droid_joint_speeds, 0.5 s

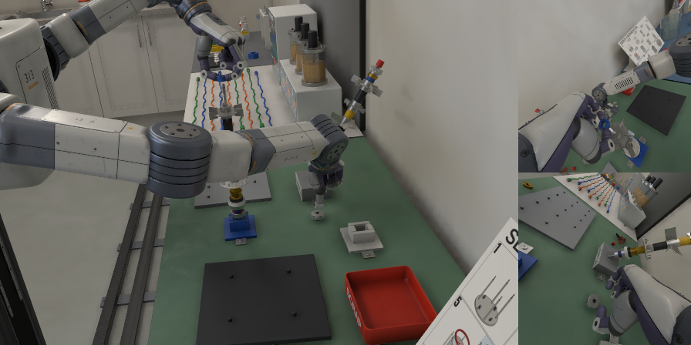R joints 75 10 -91 48 111 -52 -54, 655 23 45, 0 0 -100, 17 98 0, 20, tips 17 23 106, 17 71 107, 7 43 74, -10 40 66, -21 39 60. L joints 113 40 -92 119 86 -60 58, 474 18 338, -5 -18 -98, -86 50 -5, 8, tips 18 -31 106, 18 -62 107, 7 -44 68, -10 -41 60, -22 -40 55. Torso joints 654. Camera 491 -976 612, 3 90 -43, 99 -8 -9

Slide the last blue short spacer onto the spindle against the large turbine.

[0.00, 0.00, 0.00, 0.00, 0.00, 0.00, 0.00, 0.80, 0.000, 0.000, 0.000, 0.000, 0.000, 0.000, 0.000, 0.000, 0.000, 0.000, 0.000, 0.000, 0.000, 0.000, 0.000, -0.08, 0.01, -0.04, 0.05, -0.12, 0.05, 0.06, 0.94, 0.000, 0.000, 0.000, 0.000, 0.000, 0.000, 0.000, 0.000, 0.000, 0.000, 0.000, 0.000, 0.000, 0.000, 0.000, 0.000]
